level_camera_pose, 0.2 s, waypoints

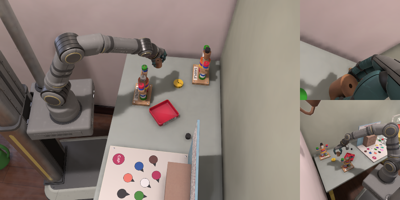R 32 1011 911, 1 100 0, 66 0 75, 33, tips 13 16 104, 17 62 105, 3 60 105. Base. Camera 1961, -1 83 56, 100 1 0
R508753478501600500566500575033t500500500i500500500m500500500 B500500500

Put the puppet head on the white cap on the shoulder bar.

R492738464500600499542501591019t501510498i500494499m500496499 B500501500
